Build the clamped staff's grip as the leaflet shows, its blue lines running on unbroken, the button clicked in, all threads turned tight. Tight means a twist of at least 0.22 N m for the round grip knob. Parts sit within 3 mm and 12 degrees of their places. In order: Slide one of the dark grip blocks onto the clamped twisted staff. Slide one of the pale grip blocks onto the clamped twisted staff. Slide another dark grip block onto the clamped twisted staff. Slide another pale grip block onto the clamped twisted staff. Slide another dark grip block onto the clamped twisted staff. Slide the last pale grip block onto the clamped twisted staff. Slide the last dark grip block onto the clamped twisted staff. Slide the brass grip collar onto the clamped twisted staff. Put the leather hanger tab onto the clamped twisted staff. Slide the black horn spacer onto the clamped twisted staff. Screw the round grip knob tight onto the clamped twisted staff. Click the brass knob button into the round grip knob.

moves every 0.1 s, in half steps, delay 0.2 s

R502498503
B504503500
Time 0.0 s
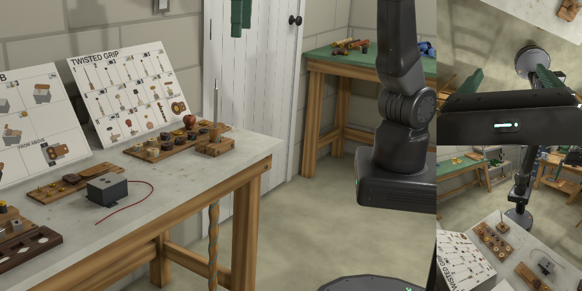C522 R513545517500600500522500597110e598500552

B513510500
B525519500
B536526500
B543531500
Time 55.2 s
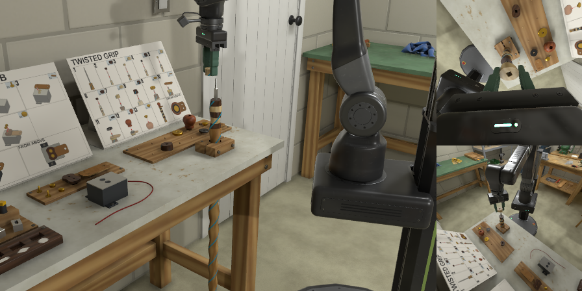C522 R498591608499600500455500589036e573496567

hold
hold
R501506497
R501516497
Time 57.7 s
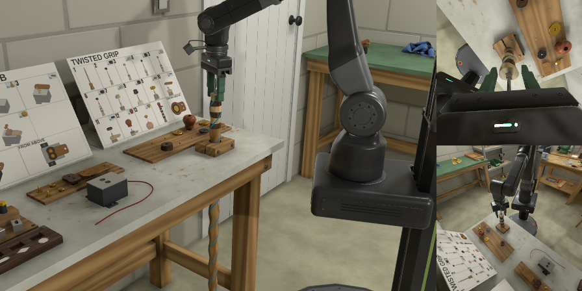C522 R501609608500600500454500589049e566498569

R490494492
R474490485
R456488478
R441494474500502500495
R435518479500504500500
R434542489500504500500
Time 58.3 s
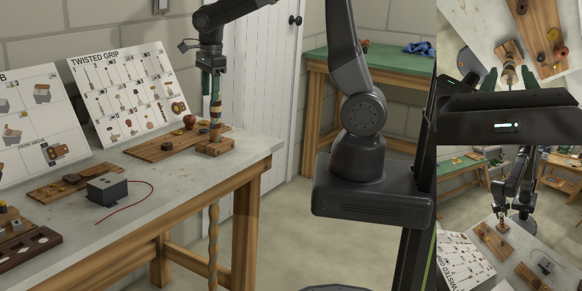C522 R497608606500600500454500589049e564499569

R432560498500506500500
R431566499501506502500
R430568497499506503500
R434568497498506501500
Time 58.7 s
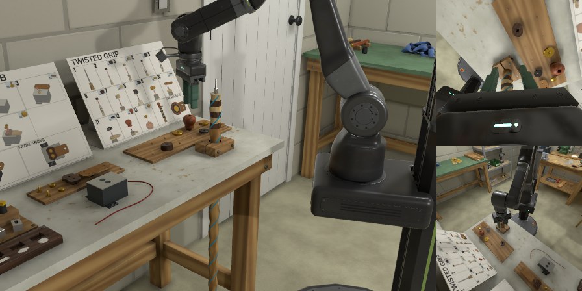C522 R480616603501600500457500590044e549505570

R450570499500506500500
R467568500501504502500
R486554500
R497536499
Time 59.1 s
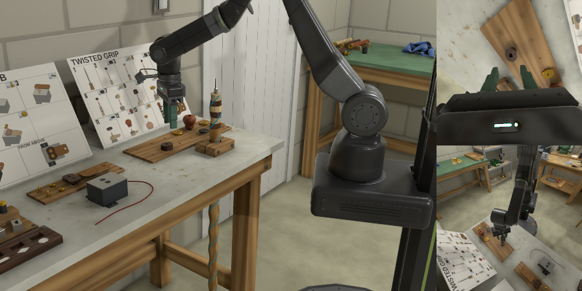C522 R466631602501600500461500592044e532516572

R502518499
hold
hold
hold
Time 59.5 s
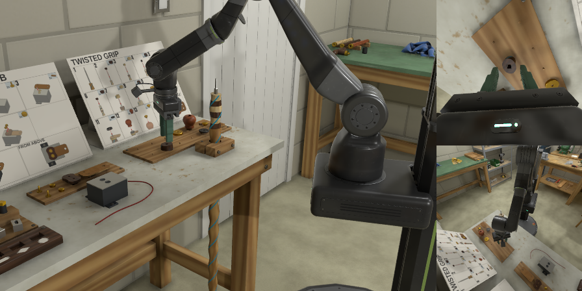C522 R463640602500600500462500592044e527520573

R503508501
R503518501
R502526499
R502528499
R502524499
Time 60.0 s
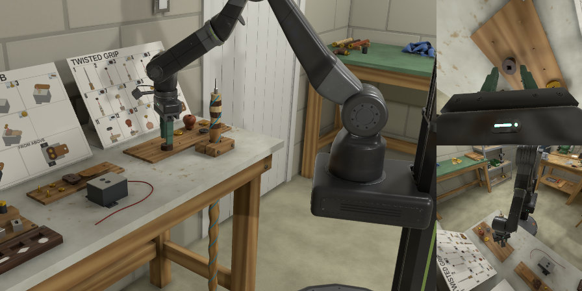C522 R464642602500600500462500592044e526521573

R503518501
hold
R502502499
R502498499500500500460
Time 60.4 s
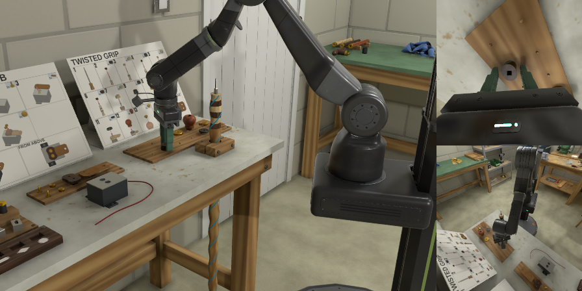C522 R464648602500600500462500592044e523524574

R502498499500500500460
R502498499500500500460
hold
R500498500500500500466
hold
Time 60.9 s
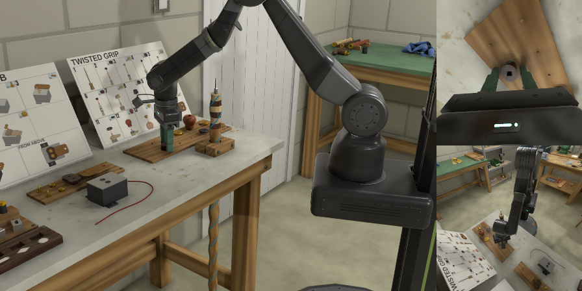C522 R464648602500600500462500592034e523524574

hold
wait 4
R503482501
R503464501
R507444500500506500500
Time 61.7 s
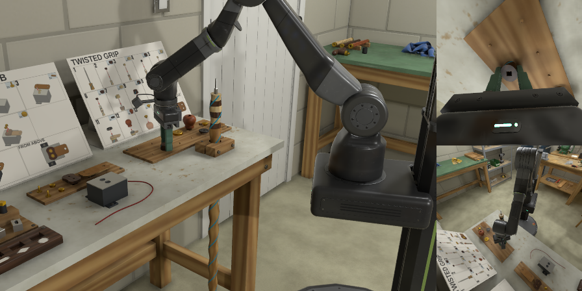C522 R464648602500600500462500592030e523524574

R512430500500514500500
R517426501500524500500
R523426502500534500500
R525426503500538500500
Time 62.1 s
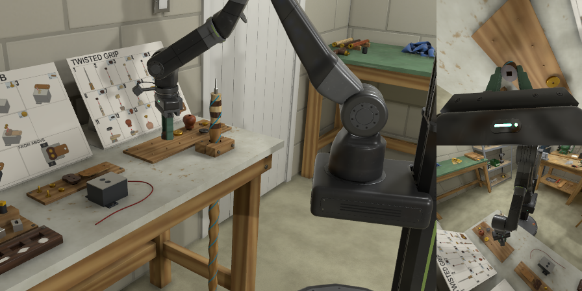C522 R465637603500600500466500594030e529518573

R527426505500536500500
R527428505500536500500
R525428503500538500500
R525426503499538498500
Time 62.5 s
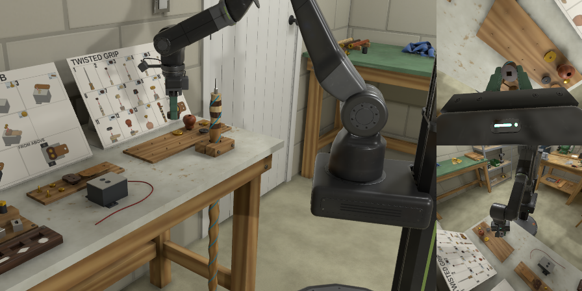C522 R470621603499600500492500600030e540510571

R527426505499538498500
R527428505500538500500
R530430502500536500500
R544436506500536500500
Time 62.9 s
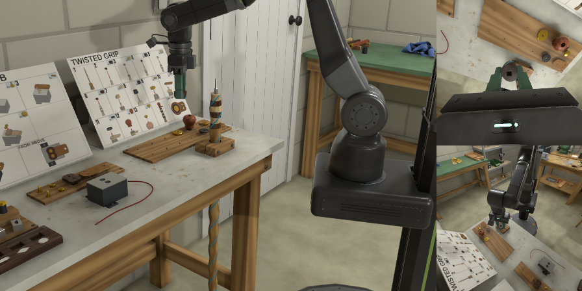C522 R475605604500600500522500598030e550504570

R560448509500536500500
R581470513500532500500
R591490513499526498500
R575498510501518497500
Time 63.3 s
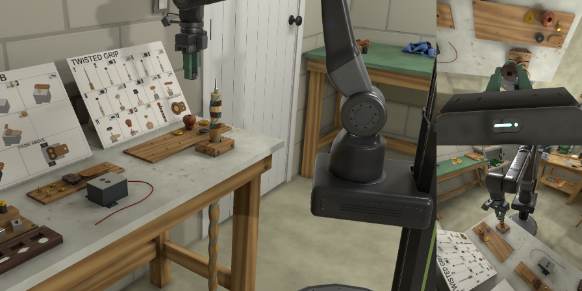C522 R484592606499600500548500588030e563499568

R548500505502510499500
R523502502
R508500502
hold
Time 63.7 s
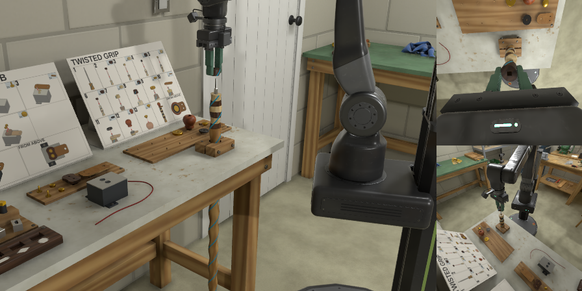C522 R500590608500600500560500580030e574495566

hold
R501510497
R501520497
R501524497
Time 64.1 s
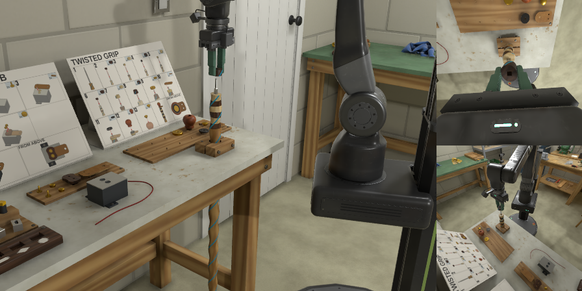C522 R501591608500600501560500580030e575495566

R502524499
R502526499
R502528499
R502528499
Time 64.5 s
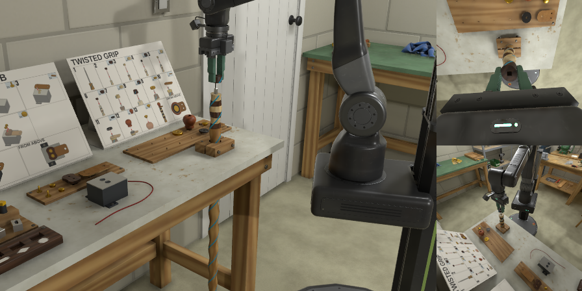C522 R501596608500600501560500580030e573496567

R500526500
R502524499
R502522499
R502512499
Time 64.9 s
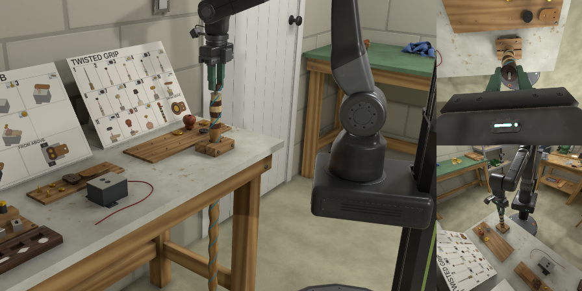C522 R501602608500600501560499580030e570496568

hold
hold
R502500499500500500513
hold
hold
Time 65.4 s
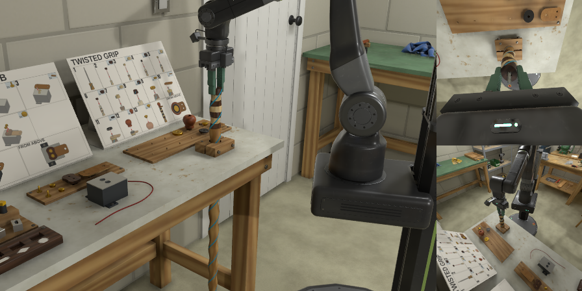C522 R501605608500600501560500580030e569497568

hold
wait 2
R488492507
R474488519
R459490533500496500500
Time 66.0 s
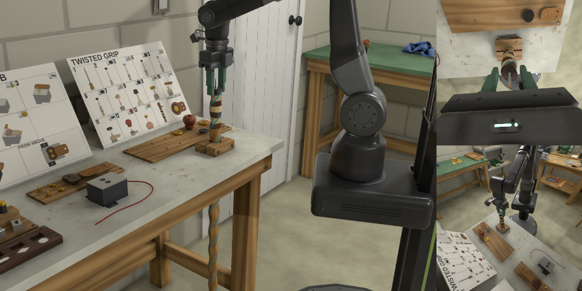C522 R501605608500600500560500580043e569497568

R450498541500488500506
R452518540500478500500
R464540532500470500500
R470550528500464500500
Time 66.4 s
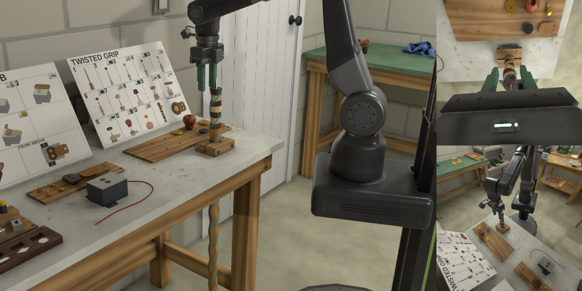C522 R492603614500600500557500582043e561500572

R472552527501462502500
R472552527501464502500
R472550527501464502500
R472550527500464500500
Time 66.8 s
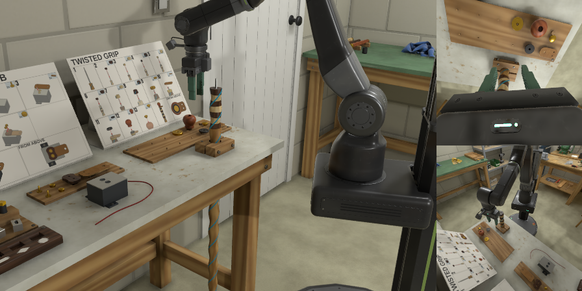C522 R485614621500600500534500594049e550506578

R471552525500464500500
R471552525501464502500
R472552527501464502500
R472550527501462502500
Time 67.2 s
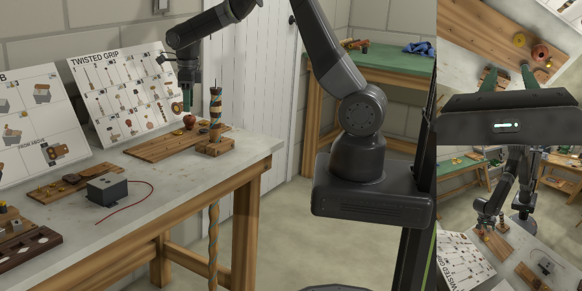C522 R479624627501600500510500599049e539513584

R474550526500464500500
R478540521500472500500
R485528514501480502500
R494512506501490502500
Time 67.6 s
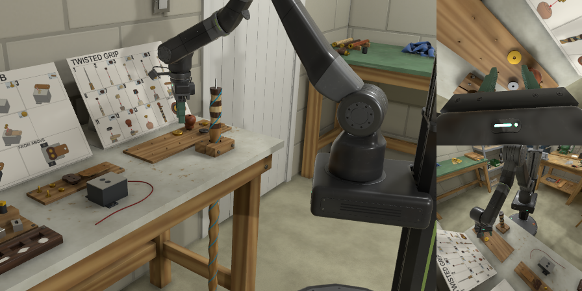C522 R472637634500600500479500598049e530522589

hold
hold
R502498499
hold
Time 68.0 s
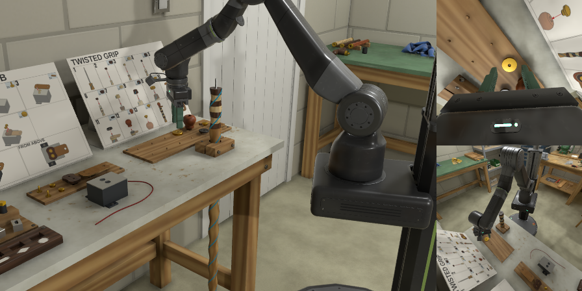C522 R470641636500600500470500595049e528525591

R502504499
R502512499
R502522499
R502528499
R502526499
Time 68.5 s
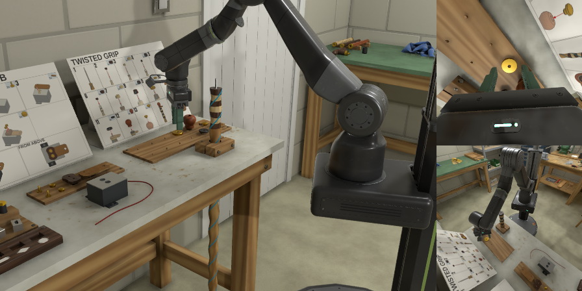C522 R470643636500600500470500595049e527526591

R502520499
R502514499
R502510499
R502506499
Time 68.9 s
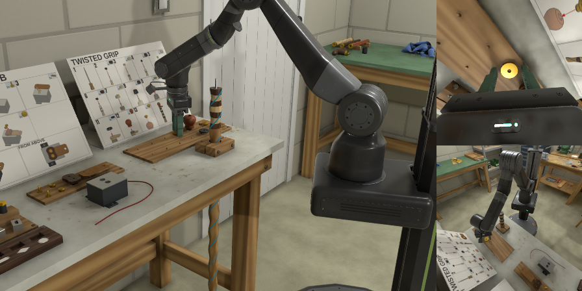C522 R470649636500600500470500595049e525529592

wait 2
R502500499
R502496499500500500460
R502496499500500500460
R502496499500500500460
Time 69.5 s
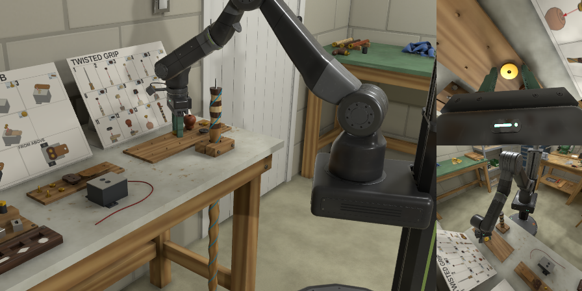C522 R470649636500600500470500595049e524529593

hold
R502498499501500502460
R502498499501500502490
R502498499500500500490
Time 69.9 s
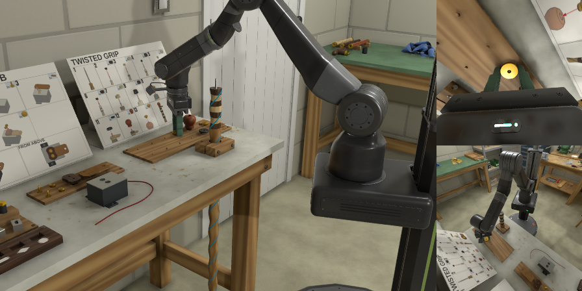C522 R470649636500600500470500595035e525529593

R502498499500500500490
hold
hold
hold
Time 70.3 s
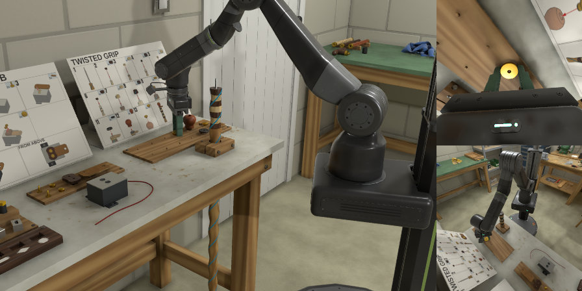C522 R470649636500600500470500595035e525529593

hold
R500480500
R501462497
R506442494500498500500
R511426491500496500500
R518410484500494500500
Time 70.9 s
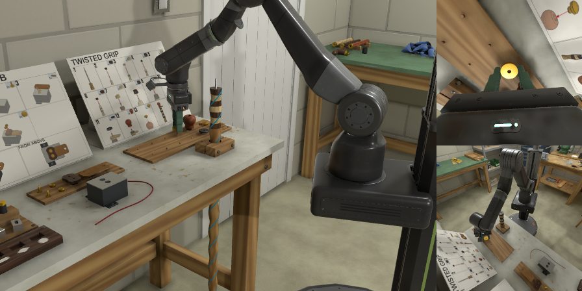C522 R470643636500600500470500595035e526527592

R526400477500490500500
R530396472500490500500
R531396471499490498500
R530396472499490498500
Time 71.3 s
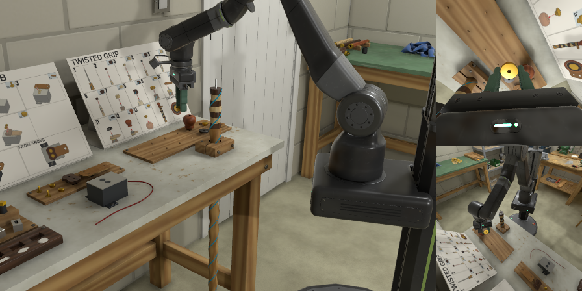C522 R474623632499600500464499593035e536516587

R532398473500488500500
R538404467500482500500
R545414460499478498500
R553442453499472498500
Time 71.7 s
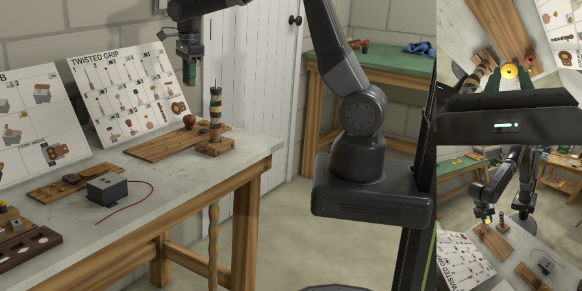C522 R481601626499600500456499590035e550506579

R558470449500464500500
R558490449500462500500
R555498451500464500500
R544500461499470498500
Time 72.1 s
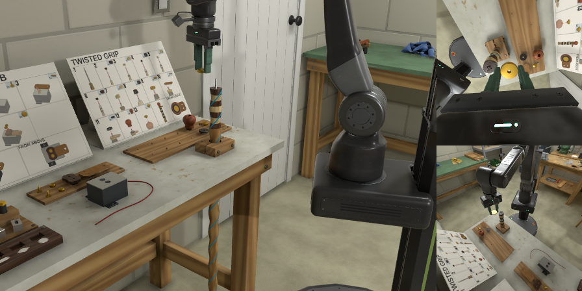C522 R492590616499600500436499577035e565499571

R532500473499480498500
R516500485500490500500
hold
hold
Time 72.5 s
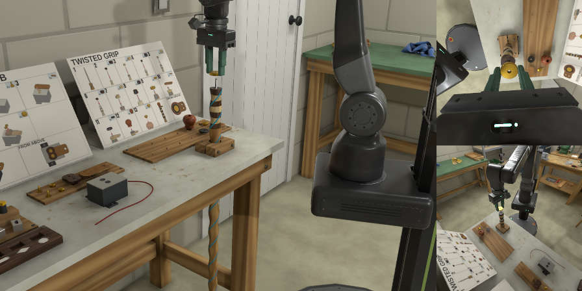C522 R501591608500600500422500563035e574495567

hold
R500508500
R500516500
R502518499
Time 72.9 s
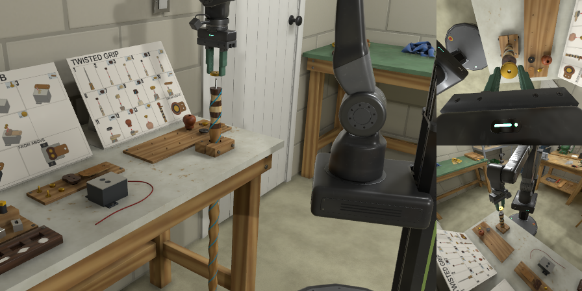C522 R501591608500600500422500563035e575495566

R502520499
R502524499
R500530500
R502526499
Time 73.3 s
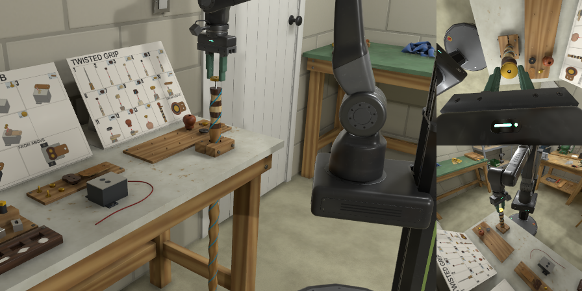C522 R501596608500600500422500563035e573496567

R502518499
R502508499
hold
hold
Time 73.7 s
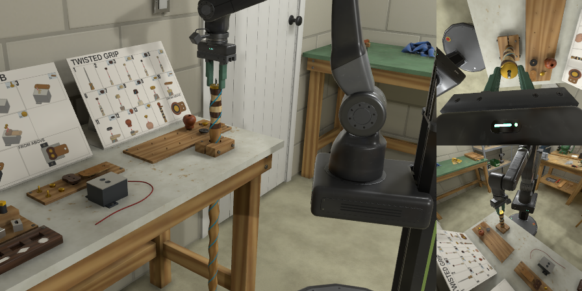C522 R501601608500600500422500563035e571496568

R502500499500500500513
hold
hold
hold
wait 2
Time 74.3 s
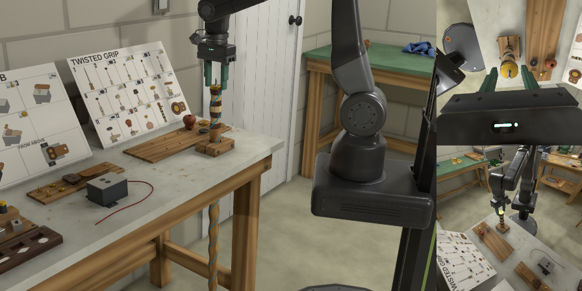C522 R501601608500600500422500563048e571496568

R500482500
R500464500
R502446506
R503444517500500500494
R503478538
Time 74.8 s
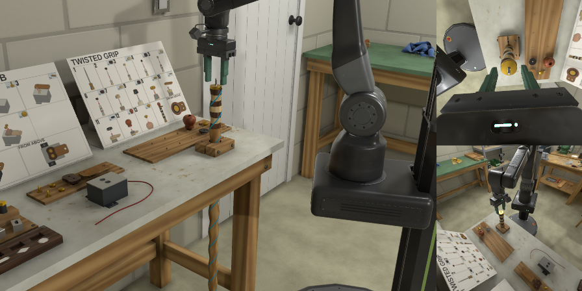C522 R501596608500600500422500563048e572496567

R504522559
R505550575
R506560584
R505562587
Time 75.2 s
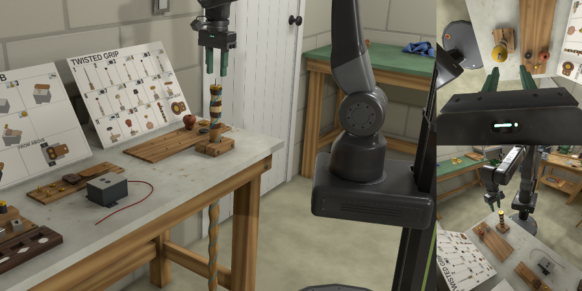C522 R501594618500600500422500563042e572496570

R505562587
R507562586
R507564583
R506572574
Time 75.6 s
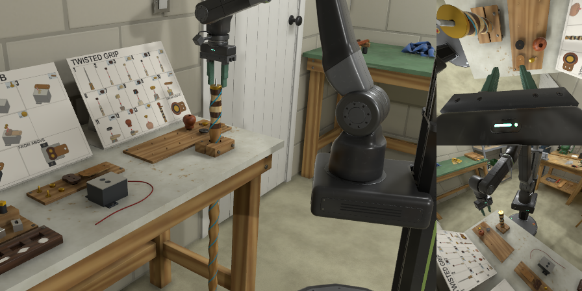C522 R502608637500600499422501563042e561501581

R504582559
R502592534
R503592512
R503572501
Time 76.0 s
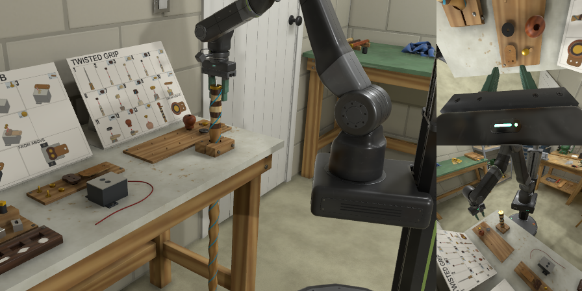C522 R503626652500600499422500563042e551510594

R502544499
R501520497
hold
hold
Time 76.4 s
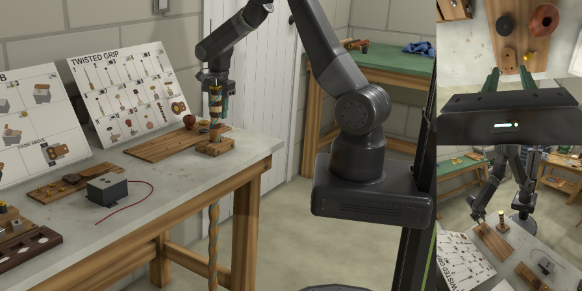C522 R503639653500600500422500563042e545516600

hold
hold
hold
R501498497
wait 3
R502508496
R502518496
R501524497
